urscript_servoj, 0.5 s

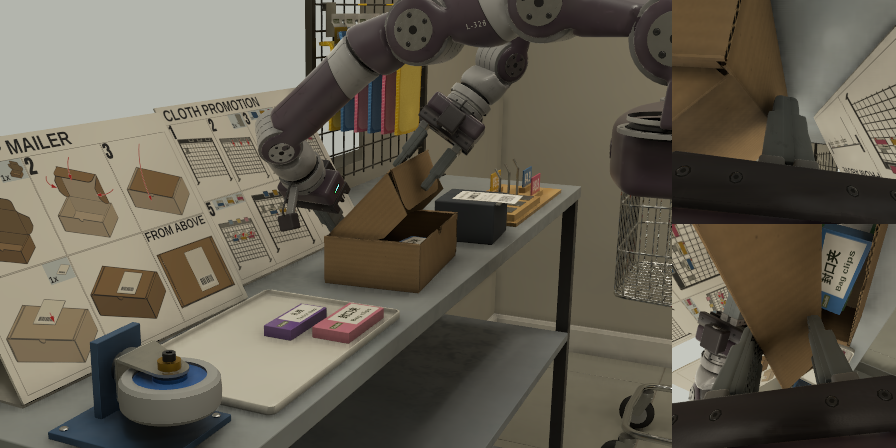R joints -15 16 44 104 -40 -26 -45, 465 -13 163, 48 42 -77, -83 -8 -56, 44. L joints -2 76 14 42 -130 -64 55, 583 21 73, -8 -69 -72, 99 -13 2, 0. Torso joints 759. Base. Camera -54 1307 415, 43 -87 -23, -90 -44 0
servoj([-0.2693, 0.2801, 0.7604, 1.8188, -0.6917, -0.4546, -0.7778]) # right
rq_move(134) # right
servoj([-0.0275, 1.3231, 0.2361, 0.7360, -2.2682, -1.1208, 0.9522]) # left
rq_move(255) # left
set_torso([0.759])
set_base([0.000, 0.000, 0.0000])

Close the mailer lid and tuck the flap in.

servoj([-0.2732, 0.2888, 0.8023, 1.8039, -0.6430, -0.4820, -0.8280]) # right
rq_move(138) # right
set_base([0.000, 0.000, -0.0002])
